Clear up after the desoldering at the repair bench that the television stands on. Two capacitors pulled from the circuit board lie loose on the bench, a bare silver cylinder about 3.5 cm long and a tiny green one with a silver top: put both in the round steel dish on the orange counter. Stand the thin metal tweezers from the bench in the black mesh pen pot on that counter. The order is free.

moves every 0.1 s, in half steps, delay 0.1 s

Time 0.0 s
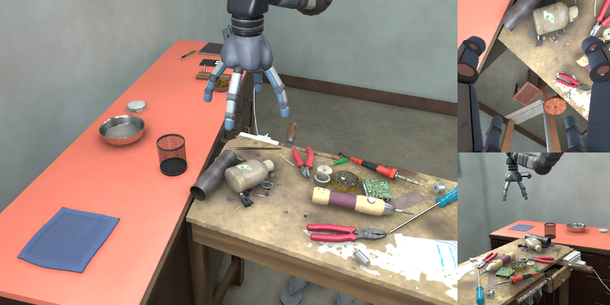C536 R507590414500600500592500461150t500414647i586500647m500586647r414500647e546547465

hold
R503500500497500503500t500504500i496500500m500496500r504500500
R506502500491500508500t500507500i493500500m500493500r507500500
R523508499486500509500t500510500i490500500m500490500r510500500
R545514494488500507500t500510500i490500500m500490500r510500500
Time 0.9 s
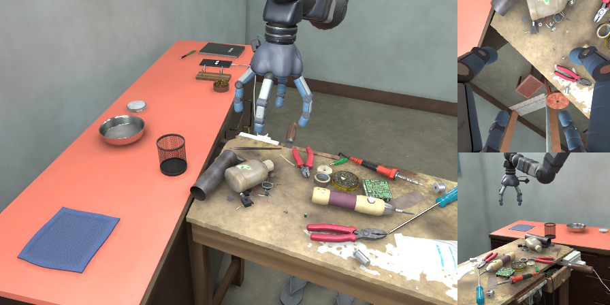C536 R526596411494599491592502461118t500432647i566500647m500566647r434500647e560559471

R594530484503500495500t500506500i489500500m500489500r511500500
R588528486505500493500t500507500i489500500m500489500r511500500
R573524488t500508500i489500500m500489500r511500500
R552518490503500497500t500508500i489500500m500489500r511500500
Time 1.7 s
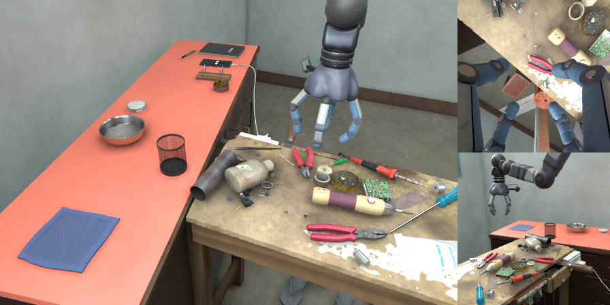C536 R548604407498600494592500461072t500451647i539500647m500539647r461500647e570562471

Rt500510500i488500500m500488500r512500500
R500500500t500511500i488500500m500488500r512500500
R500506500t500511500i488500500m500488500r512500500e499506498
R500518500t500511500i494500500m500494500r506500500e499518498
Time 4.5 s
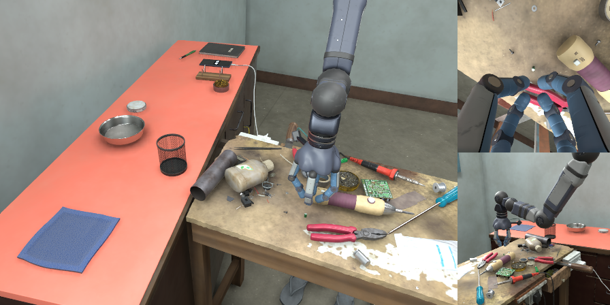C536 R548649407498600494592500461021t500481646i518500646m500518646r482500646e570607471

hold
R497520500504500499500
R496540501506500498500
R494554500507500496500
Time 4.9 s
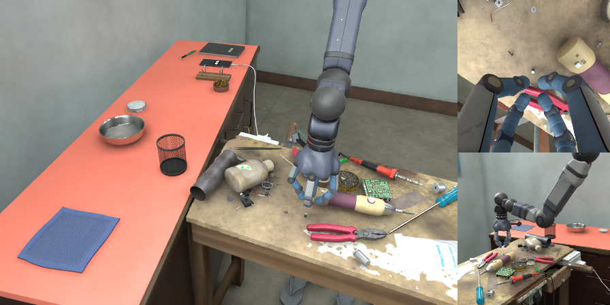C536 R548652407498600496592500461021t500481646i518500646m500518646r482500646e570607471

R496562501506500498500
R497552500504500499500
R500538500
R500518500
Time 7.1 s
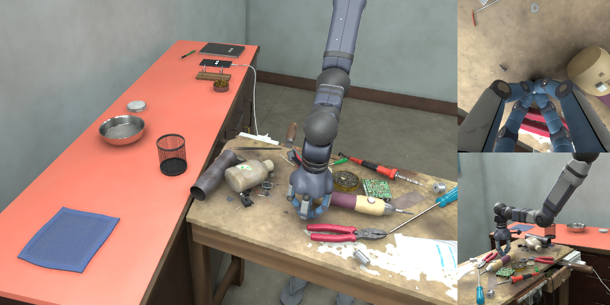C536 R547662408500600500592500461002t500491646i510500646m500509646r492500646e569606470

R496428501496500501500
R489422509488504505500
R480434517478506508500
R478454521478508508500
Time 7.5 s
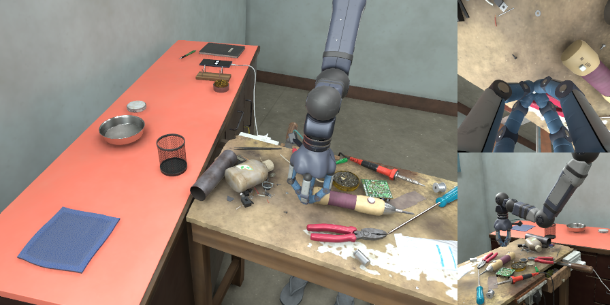C536 R545648409496600491591499459002t500491646i510500646m500509646r491500646e569608474

R482468515482506507500
R490480506488504505500
R495492504
hold
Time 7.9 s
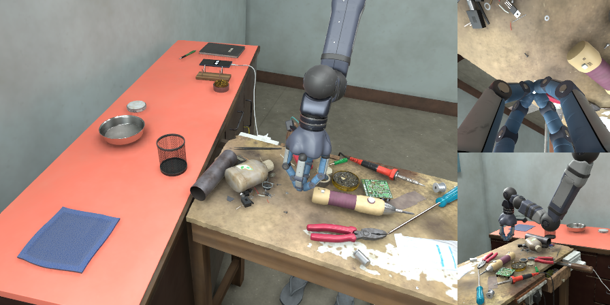C536 R542643411493598482590499456002t500491646i510500646m500509646r491500646e570611478

hold
hold
B500497500
B500487500
B500472500
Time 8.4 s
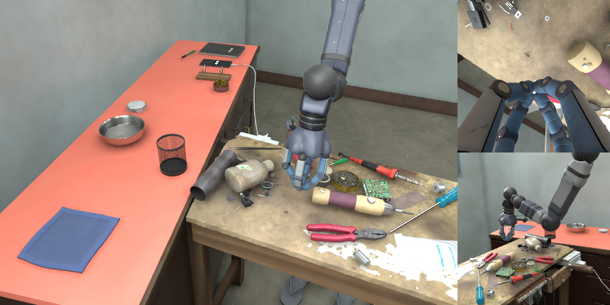C536 R542643411493598482590499456002t500491646i510500646m500509646r491500646e568611479

B499458500
B499448500
B499442500
B499439500
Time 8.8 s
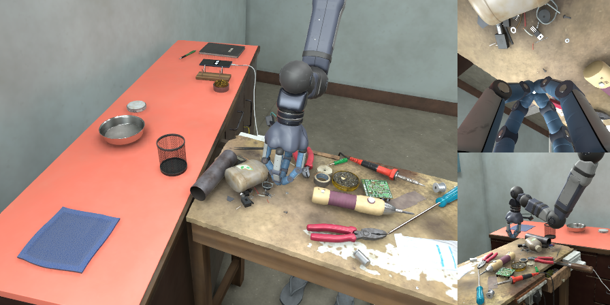C536 R525643419492598482590499456002t500491646i510500646m500509646r491500646e549611487

B499440500
B499446500
B500455500
B500466500
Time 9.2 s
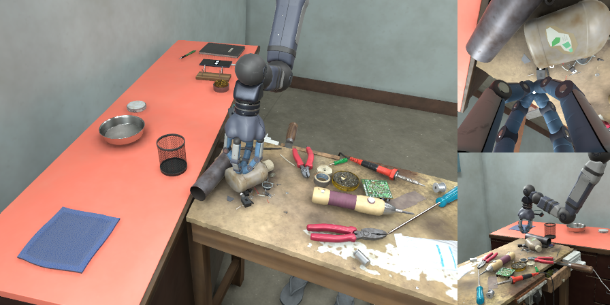C536 R501643429492598482590499456002t500491646i510500646m500509646r491500646e527611496

B500480500
hold
hold
hold
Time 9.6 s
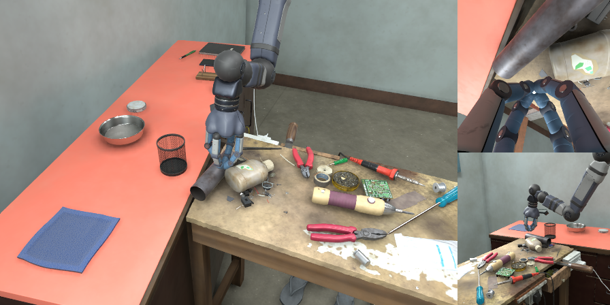C536 R495643431493598482590499456002t500491646i510500646m500509646r491500646e523611498

hold
Rt500505498i492500496m501492496r506500497
hold
hold
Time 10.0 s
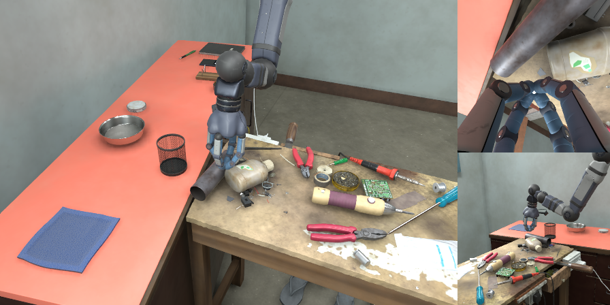C536 R495643431493598482590499456002t500491646i510500646m500509646r491500646e523611498

R497488503494502502500
R491474511487504506500
R475462526481508508500
R457456539478512511500
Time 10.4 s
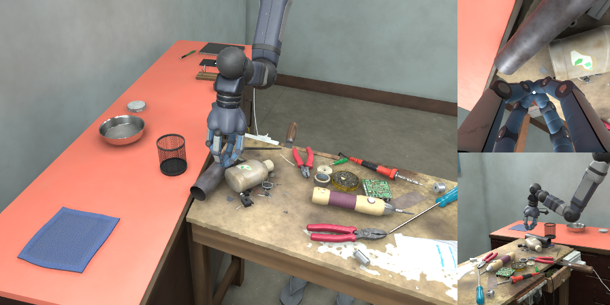C536 R494639433489596476589498454002t500491647i510500646m501509646r491500646e523612502

R439466551485516510500
R427482562494516508500
R418492567500518506500
R417498570504518505500
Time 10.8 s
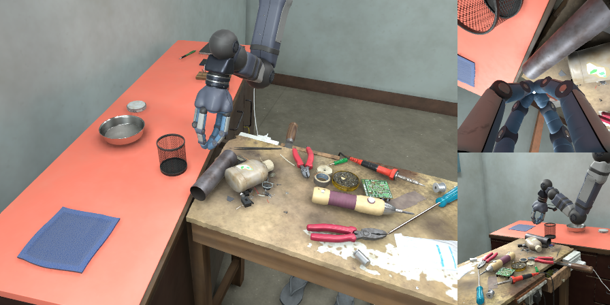C536 R480633444480593469583499445002t500491647i510500646m501509646r491500646e521615510

R418500567505518503500
R418500567505518503500
R418500567505518503500
R419500568504518502500
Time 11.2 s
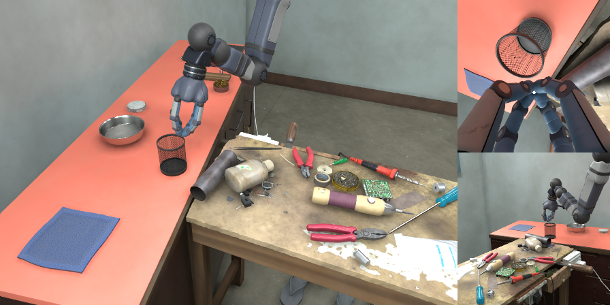C536 R464633457475593473576502435002t500491647i510500646m501509646r491500646e517615512

R418500567506518500500
R416500568507518499500
R416498568507518499500
R419500568507518496500
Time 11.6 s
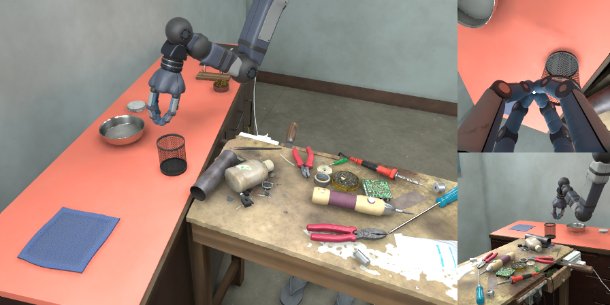C536 R444633474472594481566504425002t500491647i510500646m501509646r491500646e506612515

R418500567508518494500
R415498566508516491500
R416498568510516487500
R418500567510518484500
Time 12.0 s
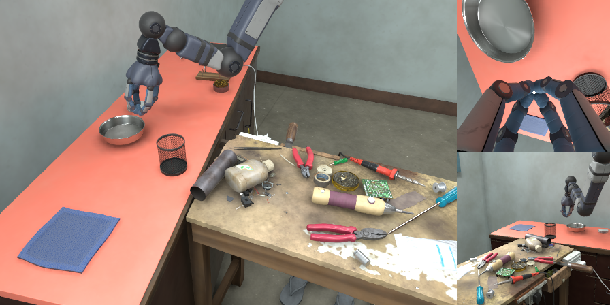C536 R427633488477597490557505418002t500491647i510500646m501509646r491500646e493605517

R418512564509518479500
R422528560509516477500
R444558545506514479500
R468586527504510483500
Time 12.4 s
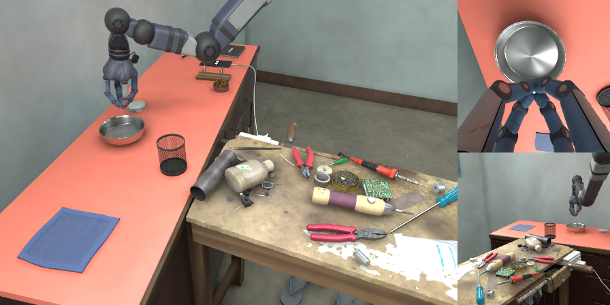C536 R412636501490599497548502412002t500491647i510500646m501509646r491500646e479595519

R488598513504506489500
R493592504503504495500i491499495r505501497
R499574498500504497500
R502552499
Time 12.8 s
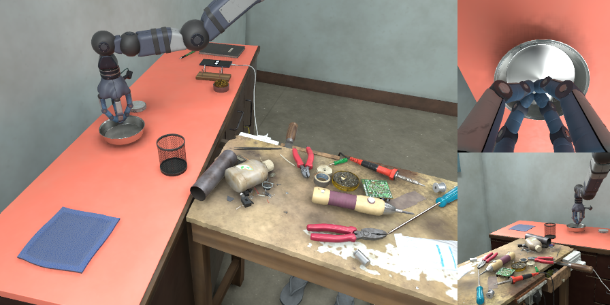C536 R407656505500600500542500409002t500491647i509500646m501509646r491500646e472587521

R500526500500500500500
hold
R500500497
hold
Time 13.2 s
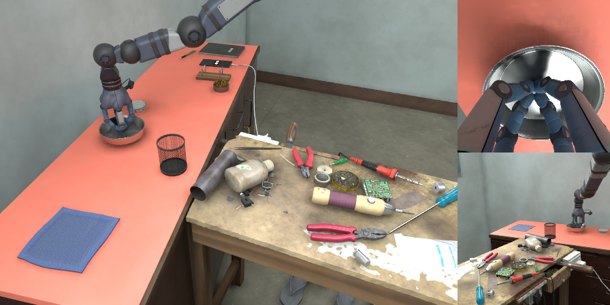C536 R407661505500600500542500409002t500491647i509499646m500509646r491500646e471586520

hold
hold
Rt500506497i492501496
Rt500503499i496500498m500496498r503500499
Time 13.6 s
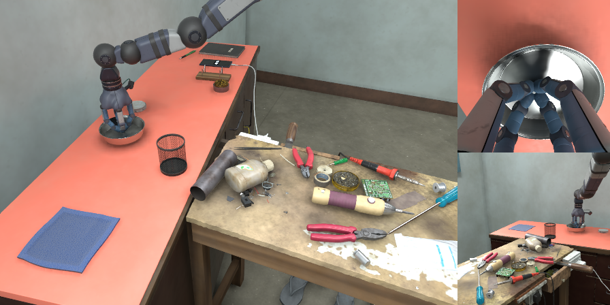C536 R407661505500600500542500409002t500491647i509500646m500509646r491500646e471586520

R500502500t500499500i500499500m500499500r501500500
Ri501500500m500501500r499500500
hold
Rt500499499i501500499m500501499r499500499
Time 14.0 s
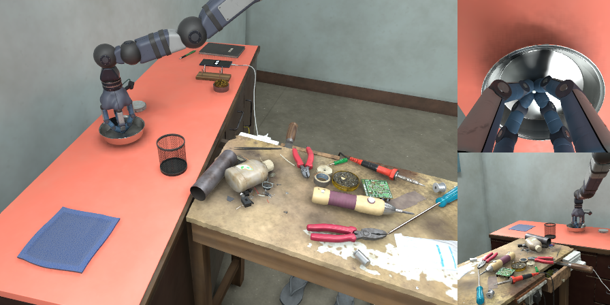C536 R407661505500600500542500409005t500490647i511500647m500511647r490500647e471586519

Rt500499500m500501500r498500500
Rt500494500i505500500m500505500r495500500
Rt500491500i508500500m500508500r491500500
Rt500489500i511500501m500511500r489500500
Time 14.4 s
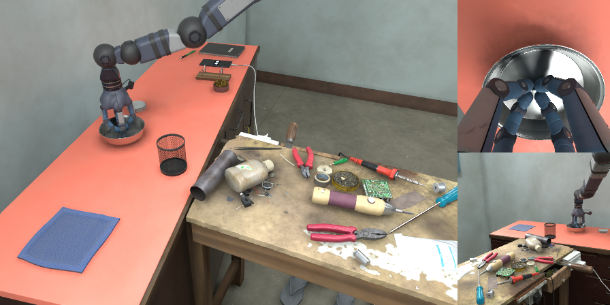C536 R407661505500600500542500409014t500485647i515500646m500515646r486500646e471586519

Rt500489500i512500500m500512500r488500500
Rt500489500i513500500m500513500r488500500
Rt500489500i512500500m500512500r488500500
Rt500493500r492500501
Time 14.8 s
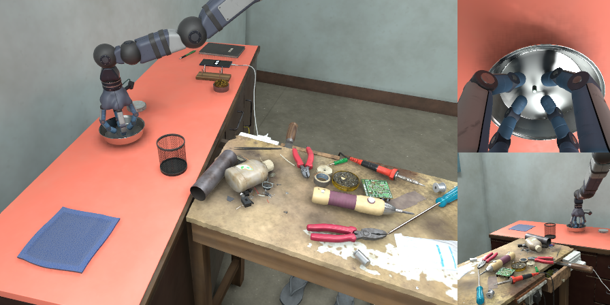C536 R407661505500600500542500409042t500471647i529500646m500529646r472500646e471586519

hold
hold
Rr499500500
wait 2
R500488497
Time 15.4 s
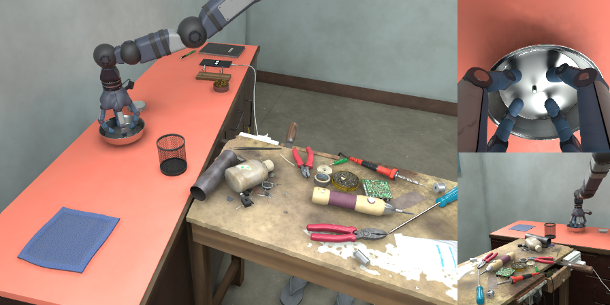C536 R407661505500600500542500409050t500467647i533500646m500533646r467500647e471586519

R502466496500500503500
R505438496500500506500
R509414495500500506500
R517402483498500510500
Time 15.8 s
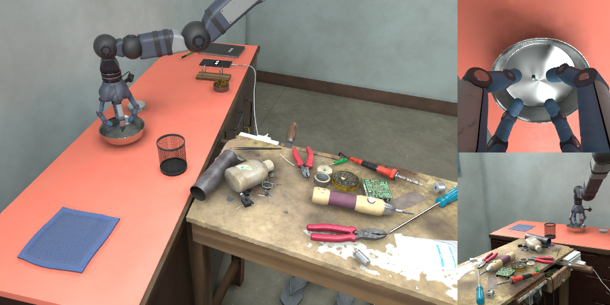C536 R408649504497600500542501409050t500467647i533500646m500533646r467500647e475591520

R533404465494498515500
R554428449493498516500
R568458432491498518500
R578482422489498517500
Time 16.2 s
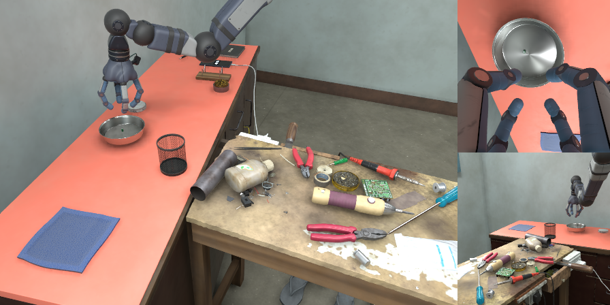C536 R418633494484599495543502410050t500467647i533500646m500533646r467500647e485600517

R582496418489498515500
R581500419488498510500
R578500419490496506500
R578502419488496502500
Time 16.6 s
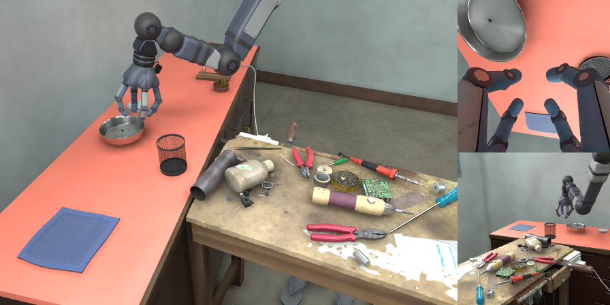C536 R435633476475596487544499410050t500467647i533500646m500533646r467500647e499608513

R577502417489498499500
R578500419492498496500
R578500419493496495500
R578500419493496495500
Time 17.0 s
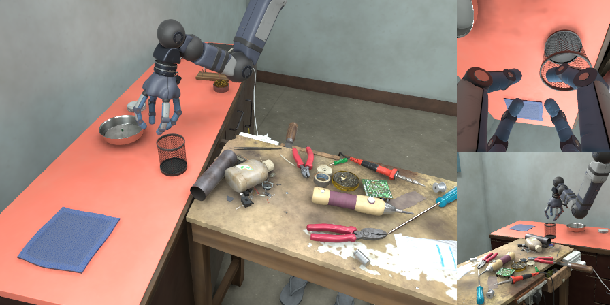C536 R449633461476595481546494411050t500467647i533500646m500533646r467500647e506610509

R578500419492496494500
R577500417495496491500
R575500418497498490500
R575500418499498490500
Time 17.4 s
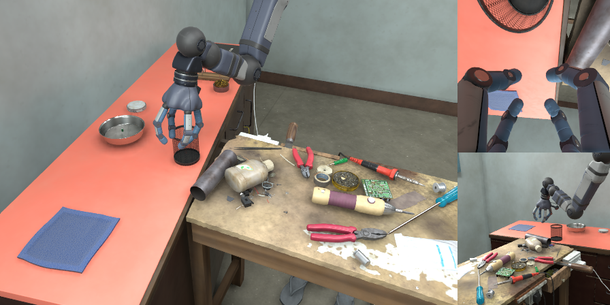C536 R468633441482596477547488413050t500467647i533500646m500533646r467500647e512609501

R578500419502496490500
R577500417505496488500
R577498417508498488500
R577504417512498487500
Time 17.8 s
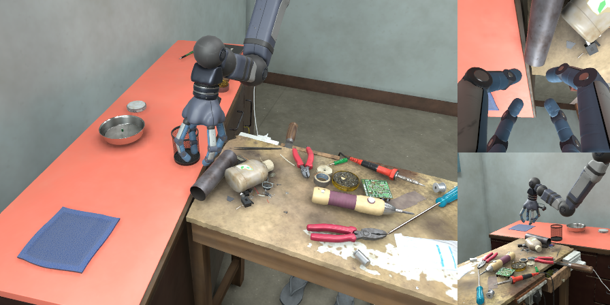C536 R482633425489597480548487413050t500467647i533500646m500533646r467500647e515605492

R575512418517498489500
R566532429518498490500
R552560443515498493500
R533570465512498493500
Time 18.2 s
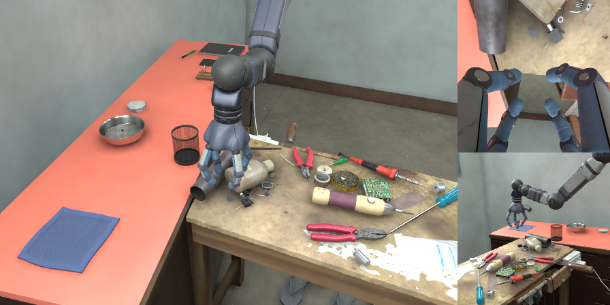C536 R499640408497600493548496412050t500467647i533500646m500533646r467500647e519593475

R516560484507498496500
R503540495504500499500
hold
hold
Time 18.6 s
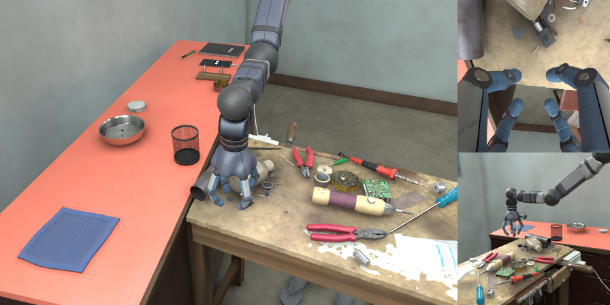C536 R501649406499600498548499413050t500467647i533500646m500533646r467500647e520589472

hold
hold
B500503500
B500511500
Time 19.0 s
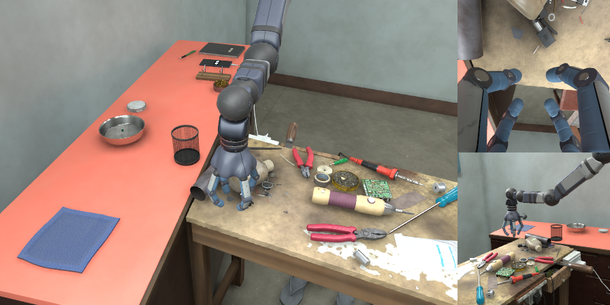C536 R501649406499600498548498413050t500467647i533500646m500533646r467500647e520590472

B500523500
R504500499 B500534500
B500544500
B500553500
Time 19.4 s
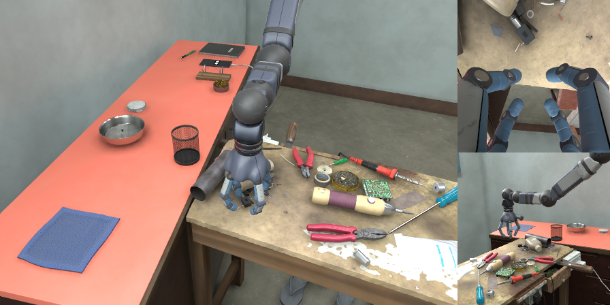C536 R513649401499600498548498413050t500467647i533500646m500533646r467500647e532590467

B500560500
B500565500
B500566500
B500566500
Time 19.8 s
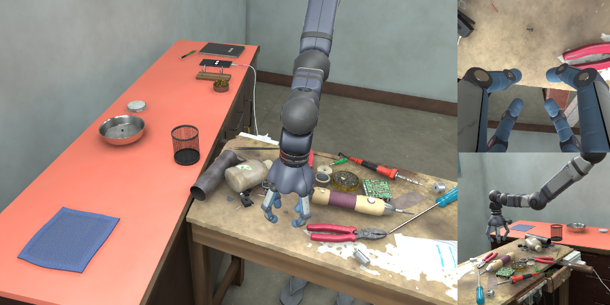C536 R538649390499600498548498413050t500467647i533500646m500533646r467500647e557590456

B500564500
B500560499
B500553499
B500545500
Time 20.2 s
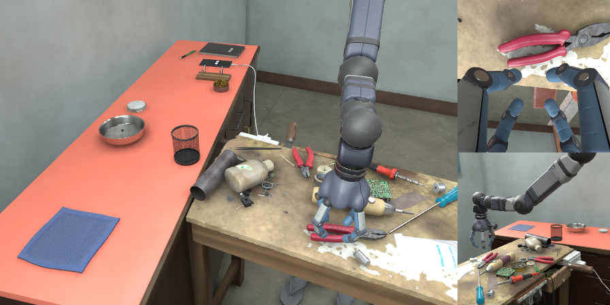C536 R562649380499600498548498412050t500467647i533500646m500533646r467500647e581590446

B500535500
B500524500
B500512500
hold
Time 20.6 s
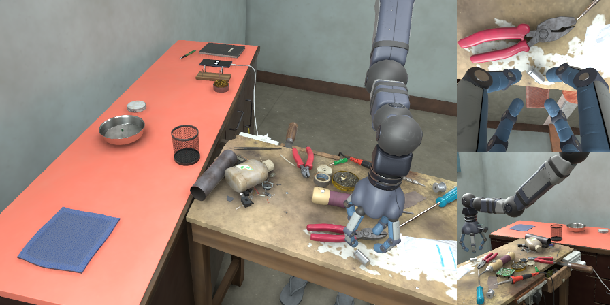C536 R573649376499600498548498412050t500467647i533500646m500533646r467500647e591590442

hold
hold
hold
hold
hold
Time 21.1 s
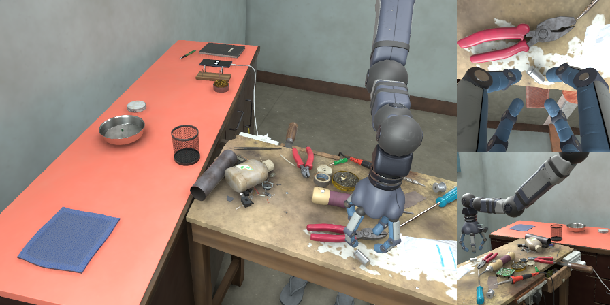C536 R572649376499600498548498412050t500467647i533500646m500533646r467500647e591590442

R502518496500504500500
R502536490500506500500
R504550489500506500500
R502554490
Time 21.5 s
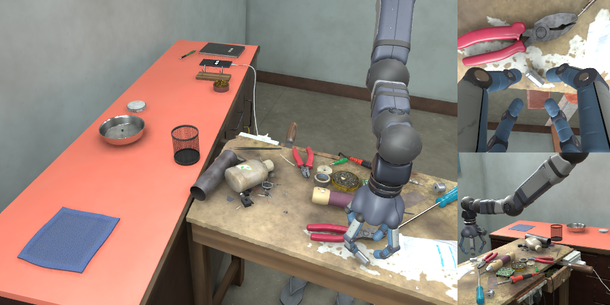C536 R572656374499600498545498411050t500467647i533500646m500533646r467500647e591588440

R499548496500502500500
R500534497
R500516500
R500506500
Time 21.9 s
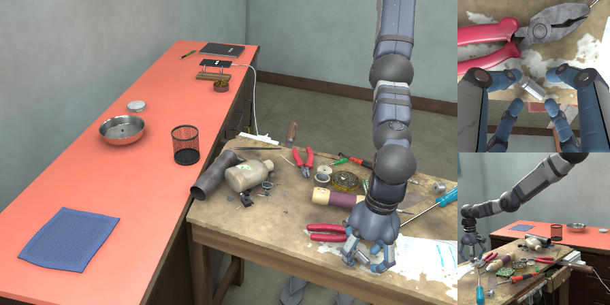C536 R573663374499600498545499411050t500467647i533500646m500533646r467500647e591584438

hold
hold
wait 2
Rt500503500i497500500m500497500r504500500
Rt500505500i496500500m500496500r505500500
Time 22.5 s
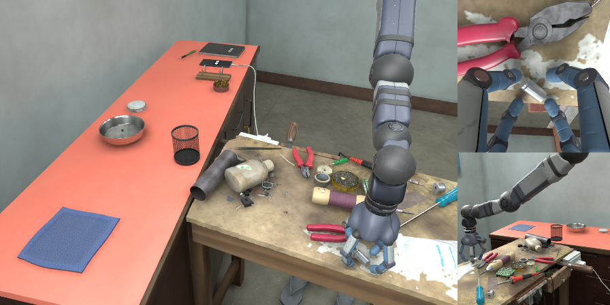C536 R572663374499600498545498411050t500467647i533500646m500533646r467500647e591584438

Rt500505500i496500500m500496500r505500500
Rt500505500i496500500m500496500r505500500
Rt500505500i496500500m500496500r505500500
Rt500505500i496500500m500496500r505500500
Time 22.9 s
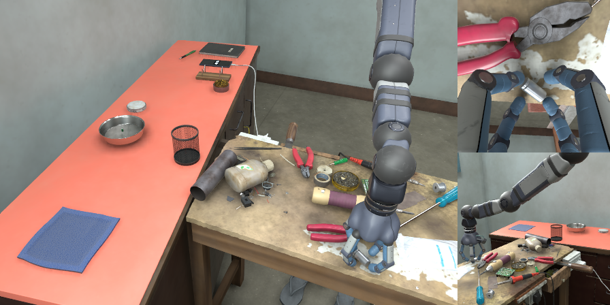C536 R572663374499600498545498411039t500474647i529500646m500528646r473500647e591584438

Rt500505500i496500500m500496500r505500500
Rt500501500i496500500m500501500r505500500
Rt500499500i495500500m500501500r505500500
Ri495500500r505500500
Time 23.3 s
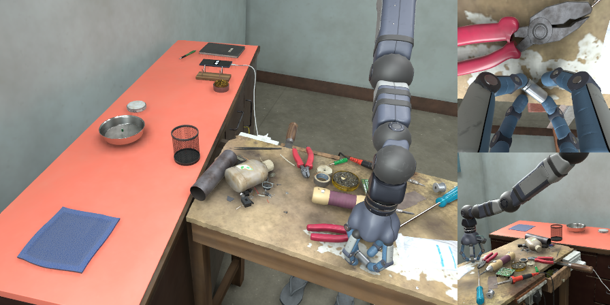C536 R572663374499600498545498411035t500477647i524500646m500527647r479500647e591584438

Ri495500500r506500500
Ri495500500r506500500
Ri495500500r506500500
Ri495500500r506500500
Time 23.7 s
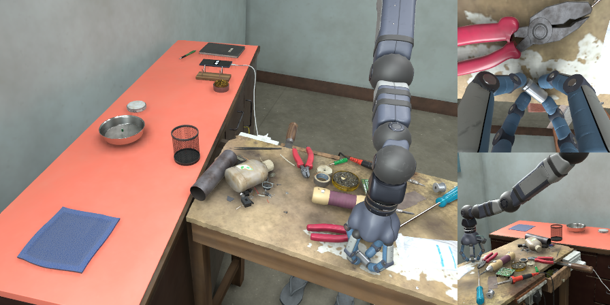C536 R572663374499600498545498411036t500476647i519500647m500528647r485500647e591584438

Ri497500500r502500500
Rt500504498i495500497m500495498r506500496
Rt500508497i491500495m500490496r510500494
Rt500510496i487500493m500487495r514500492
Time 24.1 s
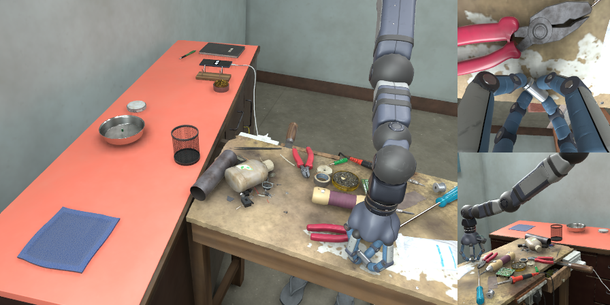C536 R572663374499600498545498411033t500477646i517500647m500526646r487500647e591584438

R500492500t500508497
R500476500
R498466501
R497462500500502500500e517502496
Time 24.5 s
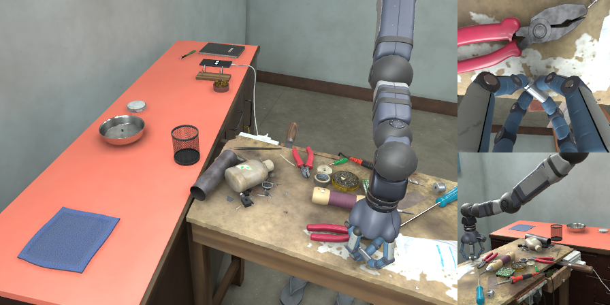C536 R572660374499600498545498411032t500478646i517500646m500526646r487500646e591586438

R497462500e529480478
R500462500
R490456506501504502500
R480448514501506502500
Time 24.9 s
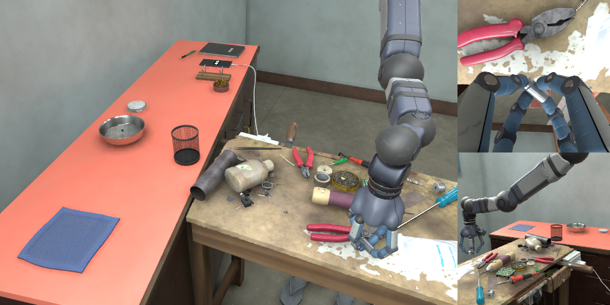C536 R571651375500600497543498410032t500478646i517500646m500526646r487500646e596581434

R480452517501508502500
R482466515501506502500
R489482512
hold
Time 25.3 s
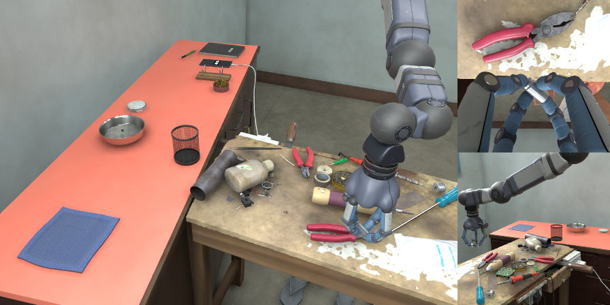C536 R568643377499600497539497408032t500478646i517500646m500526646r487500646e595573430

hold
hold
hold
R500498500
B500498500
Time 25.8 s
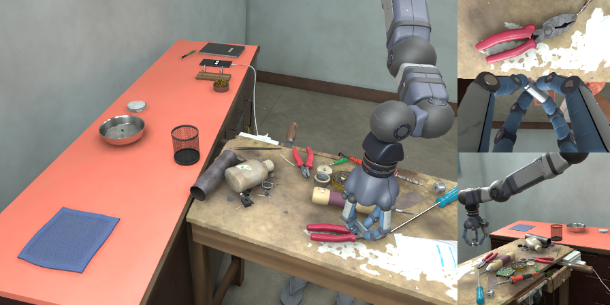C536 R568643378499600497539498408032t500478646i517500646m500526646r487500646e595573429

R500500500500502500500 B500492500
B500481500
B500469500
B500458500
